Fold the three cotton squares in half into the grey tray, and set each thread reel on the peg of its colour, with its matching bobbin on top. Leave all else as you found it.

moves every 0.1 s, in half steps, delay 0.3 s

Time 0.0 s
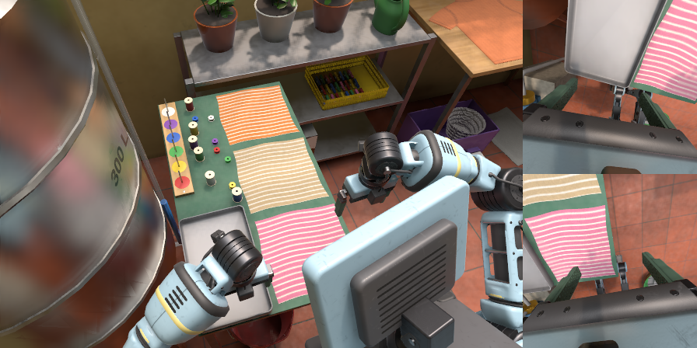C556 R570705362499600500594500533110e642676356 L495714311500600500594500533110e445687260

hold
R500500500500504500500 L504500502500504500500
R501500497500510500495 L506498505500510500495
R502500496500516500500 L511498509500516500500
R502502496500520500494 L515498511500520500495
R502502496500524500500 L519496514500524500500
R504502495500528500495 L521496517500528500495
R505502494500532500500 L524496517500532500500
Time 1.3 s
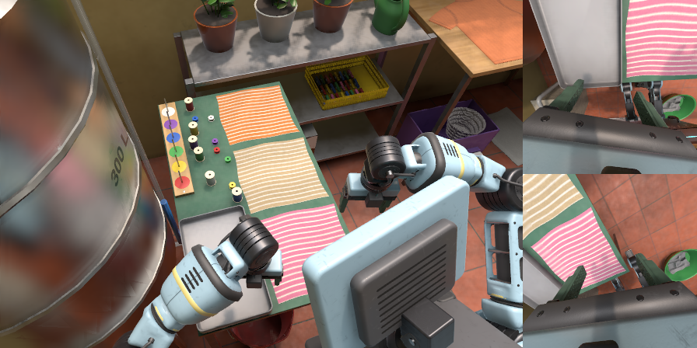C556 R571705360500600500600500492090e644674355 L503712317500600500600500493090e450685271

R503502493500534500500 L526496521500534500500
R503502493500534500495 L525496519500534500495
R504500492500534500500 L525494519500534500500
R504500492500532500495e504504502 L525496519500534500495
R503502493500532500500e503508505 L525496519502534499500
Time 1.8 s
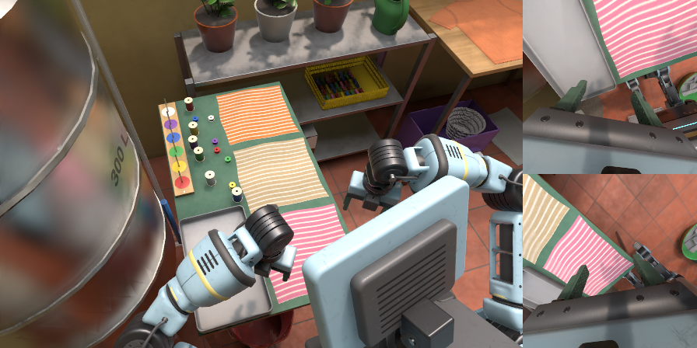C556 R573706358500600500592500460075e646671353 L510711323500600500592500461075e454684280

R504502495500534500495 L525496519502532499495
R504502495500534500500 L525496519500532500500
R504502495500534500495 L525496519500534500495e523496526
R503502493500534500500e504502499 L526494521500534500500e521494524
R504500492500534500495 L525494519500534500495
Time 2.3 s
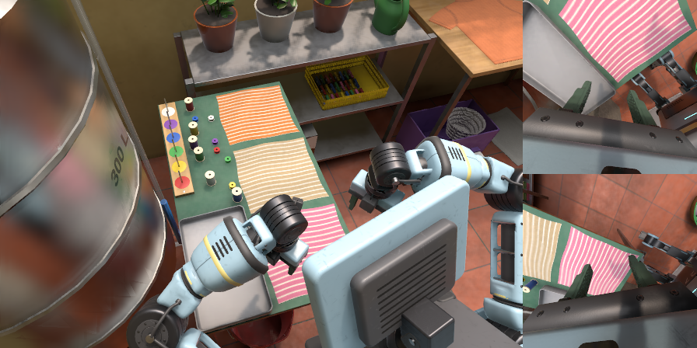C556 R574706356500600500574500433065e647671353 L517709328500600500575500434065e460684288

R504502492500532500500 L525496519500534500500
R503502493500532500497e502510506 L522496519500532500497
R503502493500530500500 L521496517500528500500
R502502496500526500500 L520496515500526500500
R502500496500520500500 L515496511500522500500
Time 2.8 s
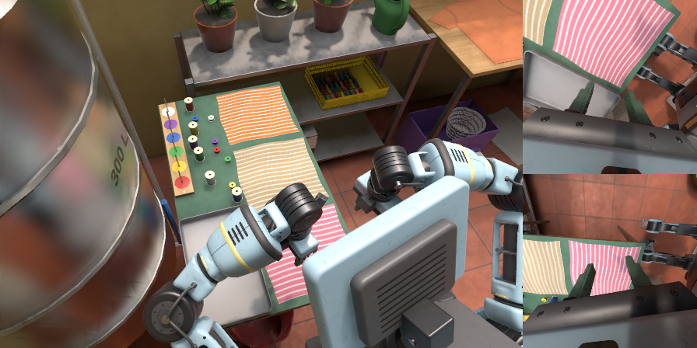C556 R575707354500600500549500413052e648672353 L524708334500600500550500413052e466683295

R502500496500516500500 L511498509502516499500
R502500499500510500500 L506500505502508499500
R500500500500504500497 L504500502500504500497
R500500500500500500497 L500500500500502500497
L500500500500500500500
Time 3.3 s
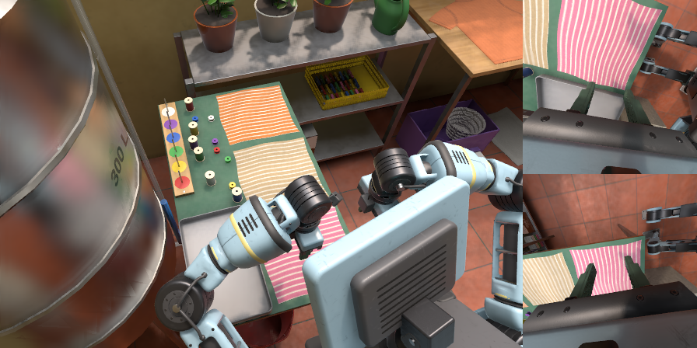C556 R575707353500600500533500406052e649671353 L528707337500600500533500406052e470684298

hold
hold
hold
R499494498e496510508 L500494500
R501480497e491514516 L501480497e507504510
R501466497e489508515 L501464497501500502500e508492509
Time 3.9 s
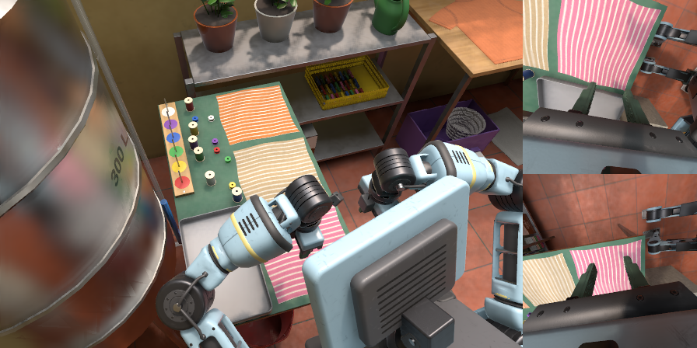C556 R575707353500600500533500406049e649671353 L528707337500600500533500406049e470684299

R501454497e485498510 L502454499e509468499
R499452498e486492507 L502452499e507458493
R500456500e488484503 L500454500e504458492
R500458500500500500500e491480501 L498458501e504460492
R500462500e491480501 L498464501e503462493
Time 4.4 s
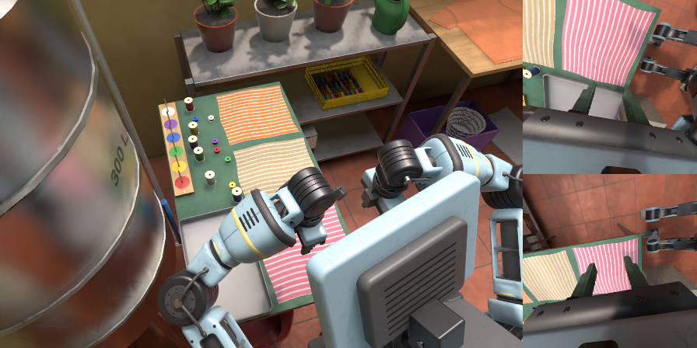C556 R575697353500600500533501406049e646672356 L528697336500600500533501406049e472678299

R498462501e491480501 L500462500e503460493
R499460503e490478500 L501458502e504458492
R499464503e494478499 L501464502e504464495
R501474502e499474498 L499474503e499468496
R498488501e502480499 L499488503499500498500e498478494
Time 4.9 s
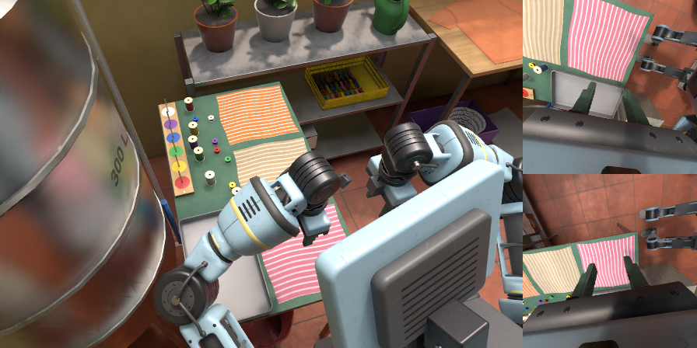C556 R575685353500600501533501406049e643666356 L528685336500600500533501406049e474666297

Le499494498
hold
L500498500
hold
hold
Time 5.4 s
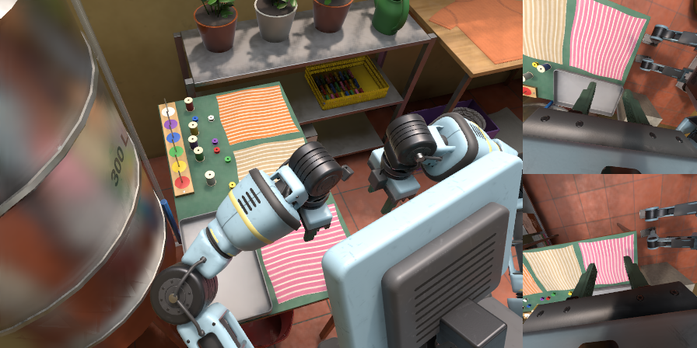C556 R575682353500600500533500406049e643663356 L528682337500600500533500406049e473662296

B500498500
R500500500 B501494500
B502489500
B503484500
B504479500
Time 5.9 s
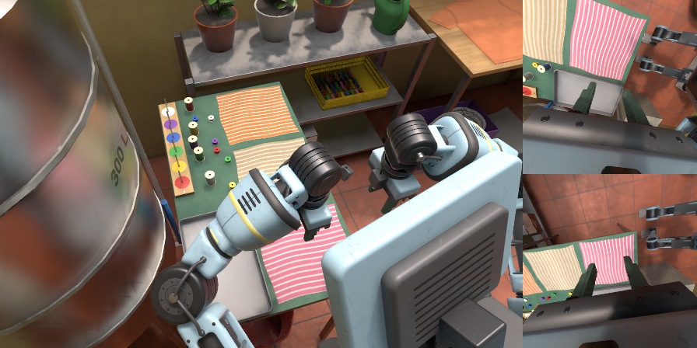C556 R576682354500600501533501406049e644662356 L529682337500600500533500406049e474662297

B505475500
B505471501
B506468501
B506466500
B507465500
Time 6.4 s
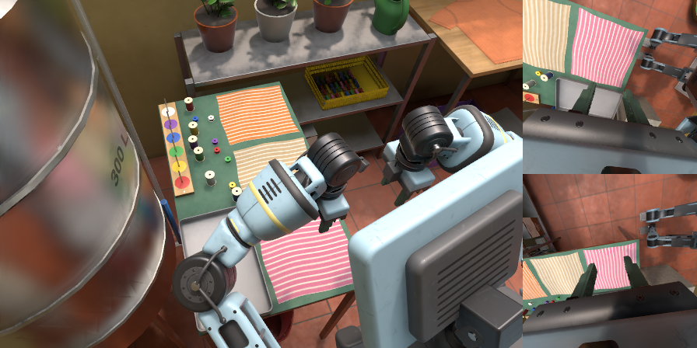C556 R586682360500600501533501406049e655662362 L539682343500600500533500406049e485662303

B507464500
B507464501
B506465501
B506466500
B506468500
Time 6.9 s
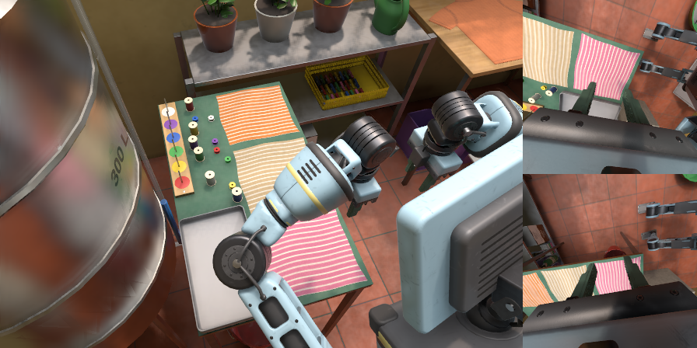C556 R604682370500600501533501406049e672662372 L557682353500600500533500406049e502662313

B505472500
B505475500
B504479500
B503483501
B502488500
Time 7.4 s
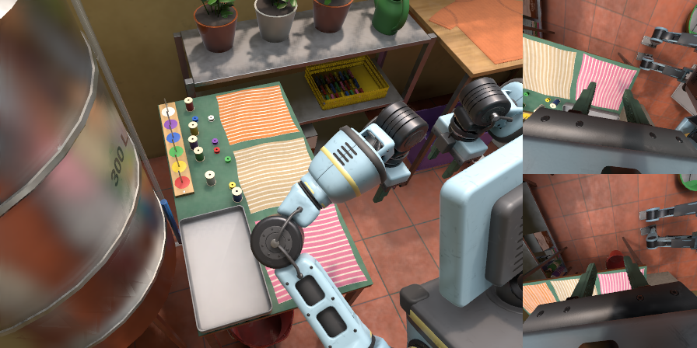C556 R618682378500600500533501406049e686662381 L572682362500600500533500406049e517662321

B501493500
hold
B501499503
B503496508
B505493512
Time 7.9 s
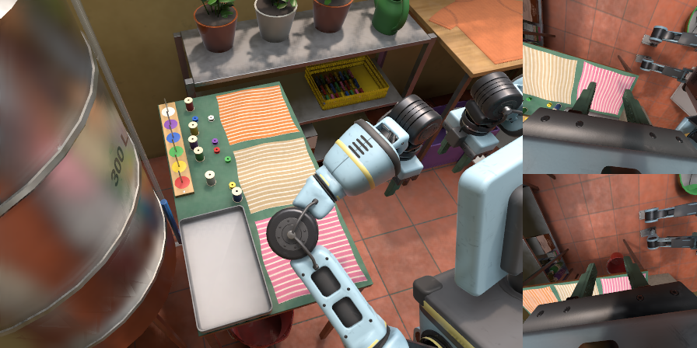C556 R624682381500600500533501406049e691662384 L577682364500600500533500406049e522662324

B506490516
B507487520
B509485525
B511483529
B512480532
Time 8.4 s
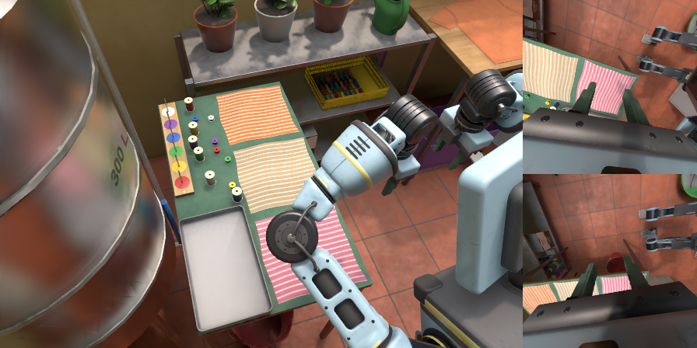C556 R620682384500600501538501407049e688662390 L574682365500600500538500407049e522662322

B514478536
B515477540
B516475543
B517473546
B519471550
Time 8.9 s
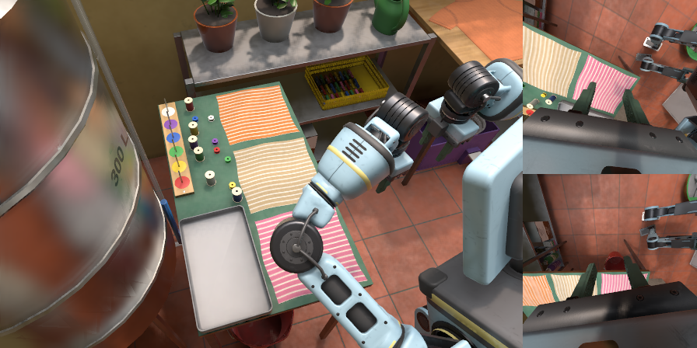C556 R613682391500600501550501413049e679662406 L570682366500600500550500413049e523662317

B520469552
B521467555
B522467557
B523466558
B524465560
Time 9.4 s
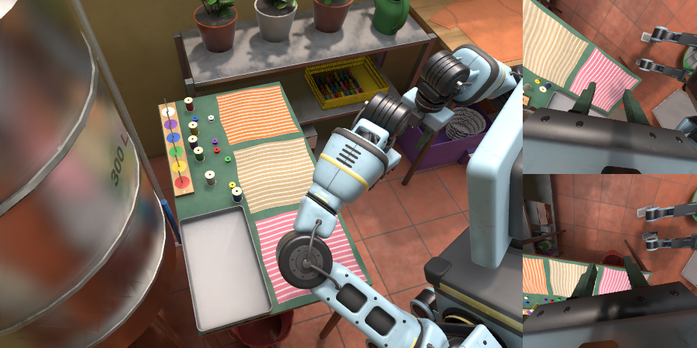C556 R600682400500600500565501424049e662662427 L562682367500600500565500424049e527662310

B524464562
B525463564
B525462564
B525462565
B525462565
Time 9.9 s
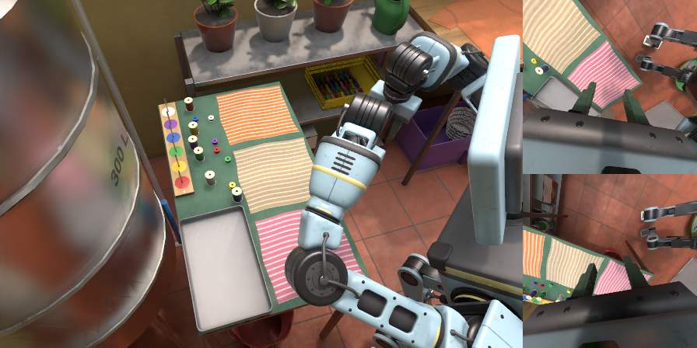C556 R582682407500600500581501442049e636662448 L553682367500600500581500442049e532662302

B525462565
B525462565
B525463565
B525463563
B525463562
